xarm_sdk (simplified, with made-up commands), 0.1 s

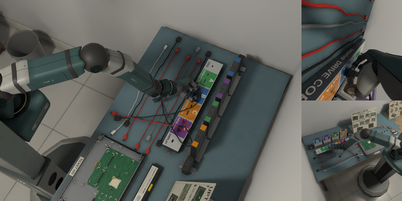R 466 -593 48, -9 -86 -51, 99 -4 -10, 9, tips 15 30 107, 20 62 110, 6 45 62. Base. Camera -230 -755 1431, 39 23 -89, 38 -92 -7
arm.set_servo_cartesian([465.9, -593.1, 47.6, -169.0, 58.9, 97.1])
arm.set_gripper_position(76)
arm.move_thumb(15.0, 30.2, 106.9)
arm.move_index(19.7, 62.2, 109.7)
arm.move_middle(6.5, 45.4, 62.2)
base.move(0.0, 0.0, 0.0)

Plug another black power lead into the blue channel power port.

arm.set_servo_cartesian([468.2, -592.7, 48.4, -169.3, 58.9, 97.0])
arm.set_gripper_position(0)
arm.move_thumb(16.5, 41.7, 101.6)
arm.move_index(20.6, 48.4, 101.7)
arm.move_middle(6.5, 45.4, 62.3)
base.move(0.1, 0.0, 0.0)
